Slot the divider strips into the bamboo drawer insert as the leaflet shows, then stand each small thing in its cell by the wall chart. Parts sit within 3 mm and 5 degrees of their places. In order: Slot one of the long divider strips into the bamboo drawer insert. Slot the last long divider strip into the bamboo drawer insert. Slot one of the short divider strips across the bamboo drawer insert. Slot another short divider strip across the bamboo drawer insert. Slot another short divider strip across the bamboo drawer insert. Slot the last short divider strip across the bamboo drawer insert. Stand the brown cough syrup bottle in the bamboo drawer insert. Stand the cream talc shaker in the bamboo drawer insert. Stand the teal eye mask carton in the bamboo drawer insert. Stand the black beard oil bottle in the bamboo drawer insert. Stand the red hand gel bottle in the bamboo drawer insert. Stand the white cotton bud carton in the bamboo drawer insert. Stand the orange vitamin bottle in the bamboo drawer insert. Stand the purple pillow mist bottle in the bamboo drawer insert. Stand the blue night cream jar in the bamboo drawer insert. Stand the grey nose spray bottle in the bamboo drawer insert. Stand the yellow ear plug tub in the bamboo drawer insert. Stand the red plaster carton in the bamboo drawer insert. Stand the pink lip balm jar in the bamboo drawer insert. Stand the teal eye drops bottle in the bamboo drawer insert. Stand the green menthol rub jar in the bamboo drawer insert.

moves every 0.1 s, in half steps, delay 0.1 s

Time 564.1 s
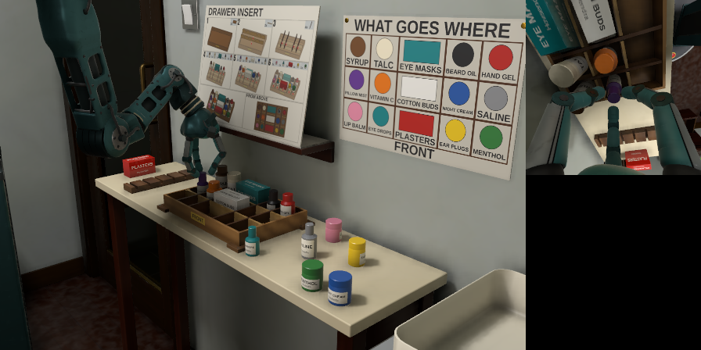C518 R456603591501600501400501509035t500474652i522513652m478512652e411567536

R534486439500510500500
R546494418500514500500
R552502405499516502500
R555504405500516500500
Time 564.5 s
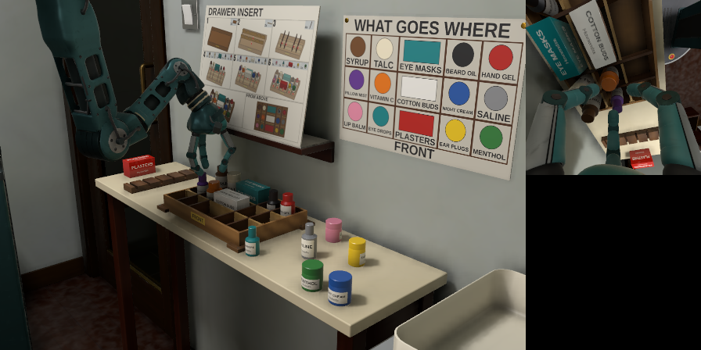C518 R463599580501600501401501516048t500467652i528516653m472516652e411568532

R555506405498516499500
R555506405498516499500
R553508404498516499500
R553506404498516499500
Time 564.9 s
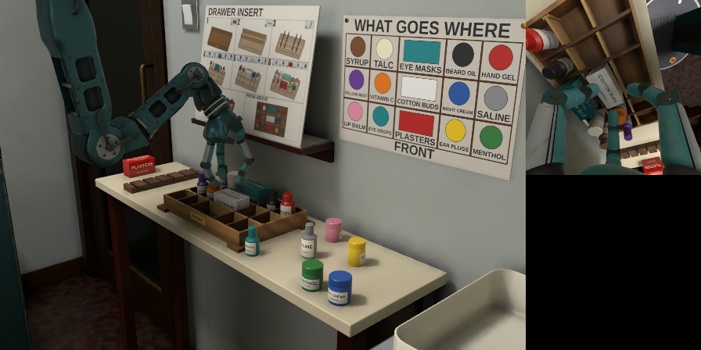C518 R475600560501600501404500527048t500467652i528516653m472516652e411569526

R555506405498516499500
R557504406498516499500
R555504405498516499500
R555504405498516499500
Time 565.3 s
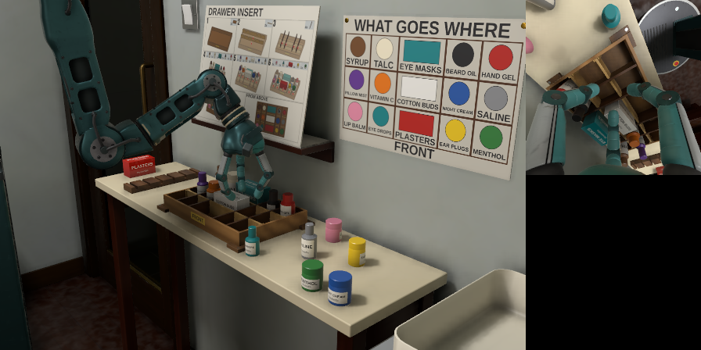C518 R486601540500600501408500538048t500467652i528516653m472516652e413569523

R555504405498516499500
R556502403498518499500
R556502403498518499500
R555502405498516499500
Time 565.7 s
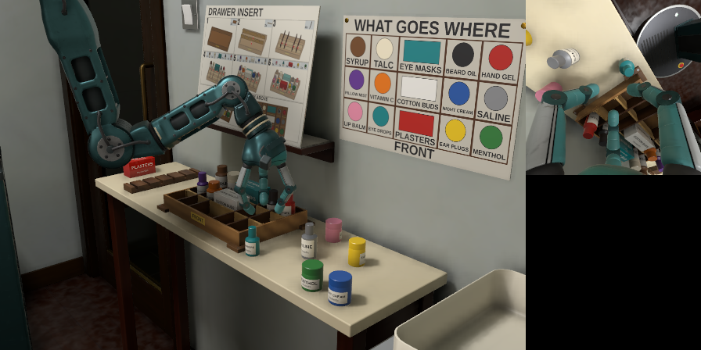C518 R498602520500600501413500549048t500467652i528516653m472516652e421567521

R555502405498516499500
R555500405500516500500
R555500405498516499500
R555500405498516499500
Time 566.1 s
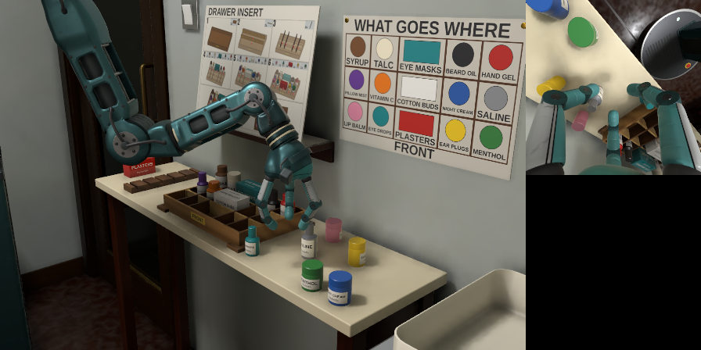C518 R508603503500600501418500558048t500467652i528516653m472516652e433564516

R555500405498516499500
R555500405498516499500
R552504410498516499500
R548510417498514499500
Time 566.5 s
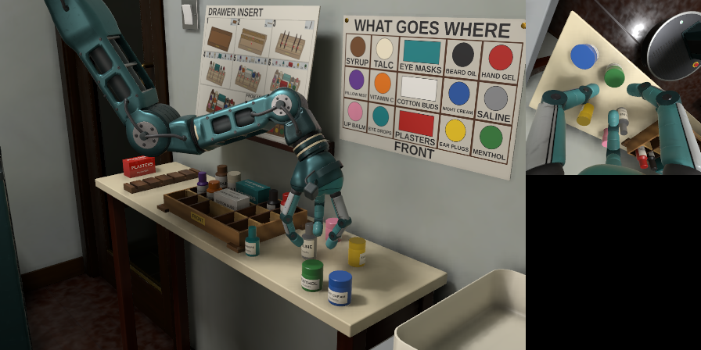C518 R521603480500600501427499568048t500467652i528516653m472516652e446557508

R537518438498510499500
R522522462498506499500
R510516485
R504504497
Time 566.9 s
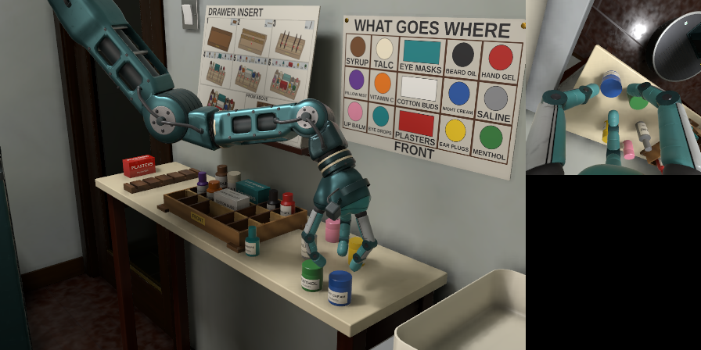C518 R529606466499600500432499573049t500467652i528516653m472516652e455549501

hold
R499500502
hold
hold
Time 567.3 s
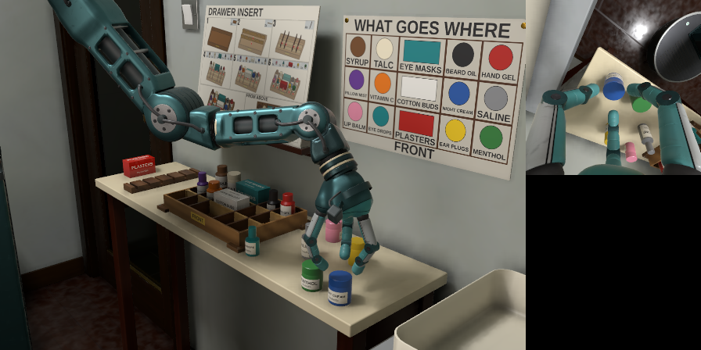C518 R530607466500600500432500574049t500467652i528516653m472516652e456549501

hold
R501518503
R500536504
R498538504
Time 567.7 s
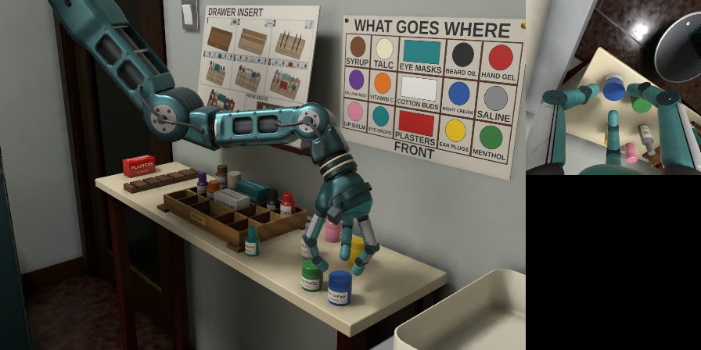C518 R530608466500600500432500574049t500467652i528516653m472516652e456549501

R500528500
R500516500
hold
hold
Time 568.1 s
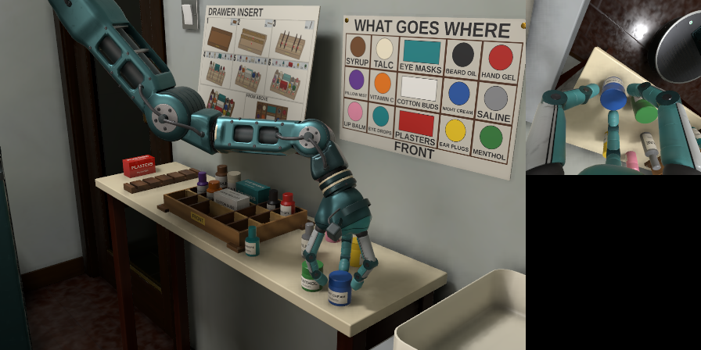C518 R530614466500600500432500574049t500467652i528516653m472516652e456549501

Rt500502500i497498500m502499500
Rt500504500i495497500m504498500
Rt500504500
Rt500504500i496498500m504498500
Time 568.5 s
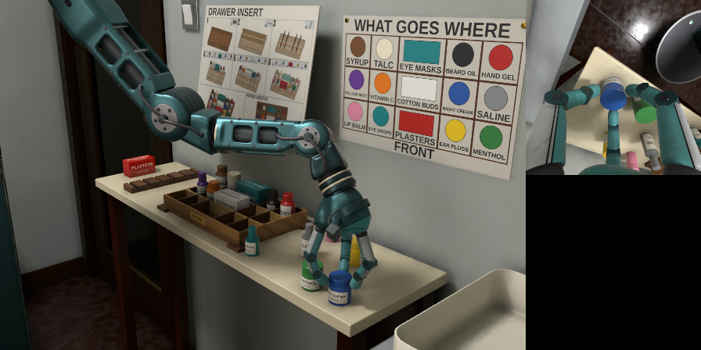C518 R530614467500600500432500574043t500470652i525514653m474515652e456549501

Rt500504500m504498500
Rt500502499i496498498m503498499
Rt500508497i487493494m511493495
Rt500512496i483490492m515491493
R500496500t500511496i485491493
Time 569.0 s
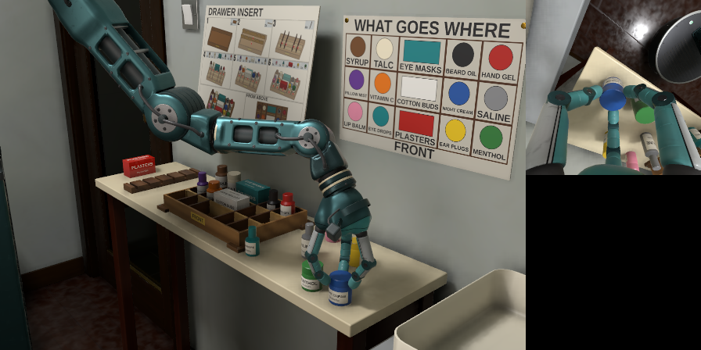C518 R530614467500600500432500574036t500473652i522513652m477513652e456549501

R500478500i486492494m513492494
R498458504t500509496i487492494
R494438515498502499500i487493495m512493495
R490428531i487492494
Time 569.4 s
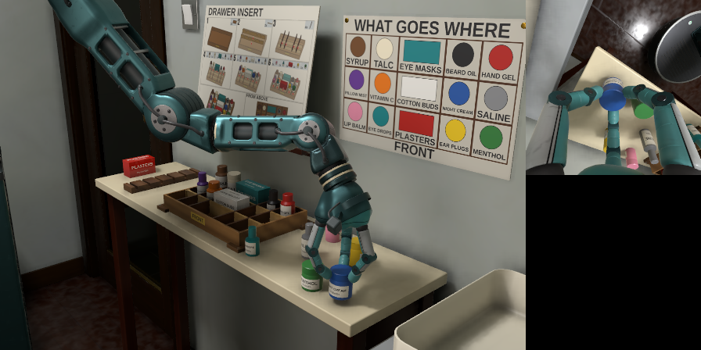C518 R530610467500600500432500574034t500474652i521512652m478513652e455549501

R484432552497504501500t500511496i485491493m515491493
R477442569495504502500t500513495i483490492m517490492
R467460584492504503500t500514495i482489491m518489491
R461474595492504503500
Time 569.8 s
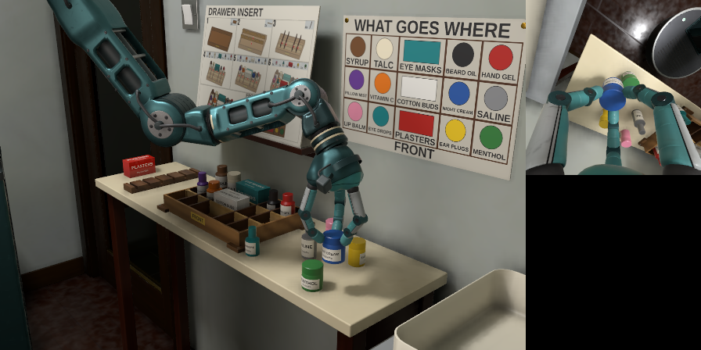C518 R526597476501600497434503575034t500474651i521512652m478513652e452553507

R455490598494506503500t500513495m517490491
R451502596495506504500i483490492m517490492
R448514595497504505500
R449520593498504504500t500512495i484491492m516491492
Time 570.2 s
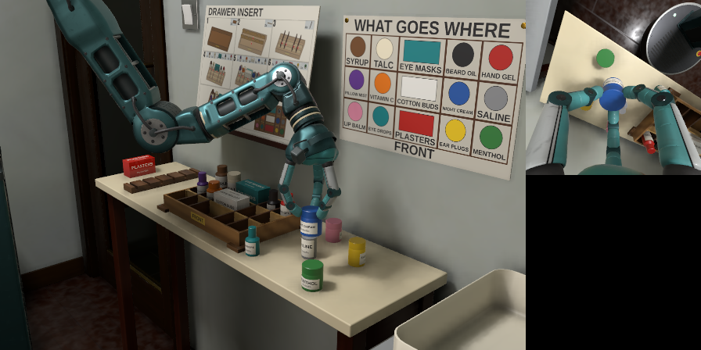C518 R517593496499600492437506577034t500474652i521512652m478513652e444559517

R450522591501504503500
R449520593504504500500m515491493
R449518593505502498500m515491493
R451514594508502497500
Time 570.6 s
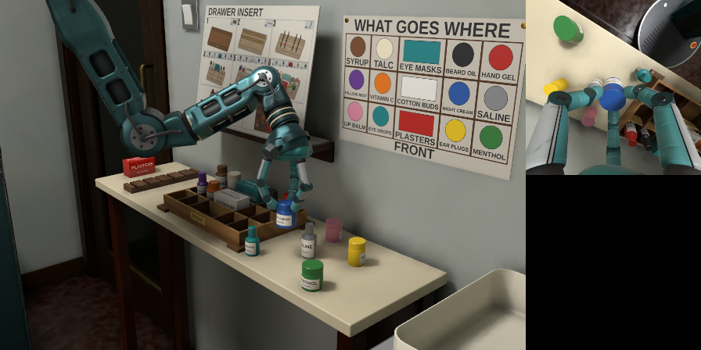C518 R506598515498600492439505579034t500474652i521512652m478513652e435563524

R454510596507504499500
R456508597507504499500
R460504597507504499500
R465502592507504499500
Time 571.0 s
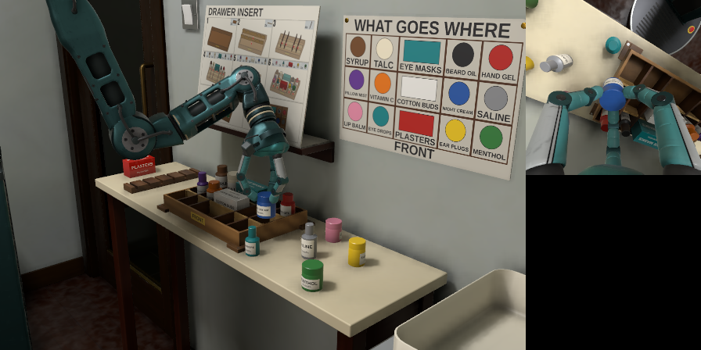C518 R496600535500600496441503580034t500474652i521512652m478513652e428565529

R474502575504504500500
R482504551
R492502528504502502500
R497500510
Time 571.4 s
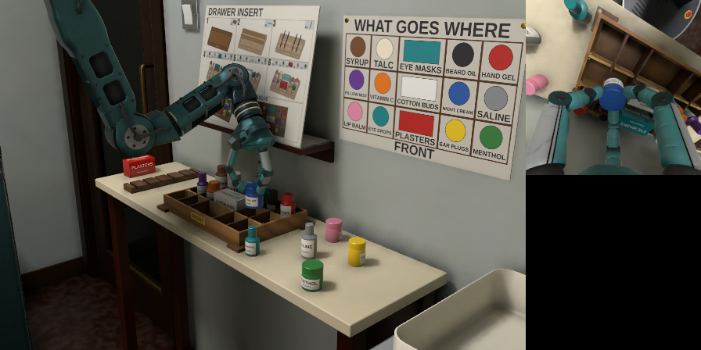C518 R490601550501600499443501582034t500474652i521512652m478513652e426565533

R500500500502500501500
hold
hold
hold
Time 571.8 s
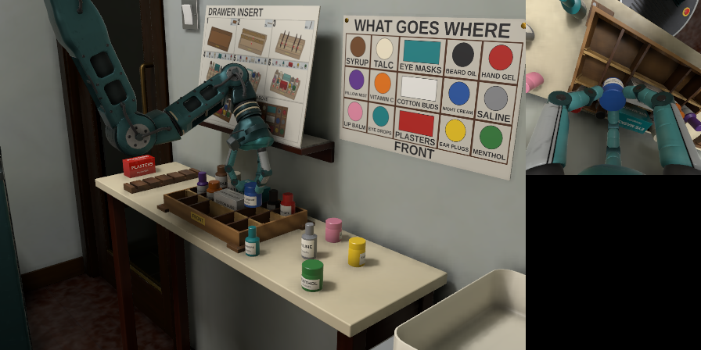C518 R490601552500600500443500582034t500474652i521512652m478513652e426565534

R496516498502500496500
R493534496506500494500
R493550496
R496554498501500498500
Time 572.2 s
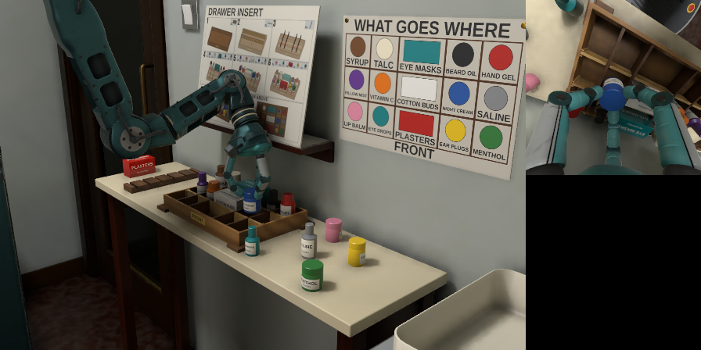C518 R489604551502600502443500582034t500474652i521512652m478513652e424566532

R500544500
R500530500
hold
Ri485491493m515490492
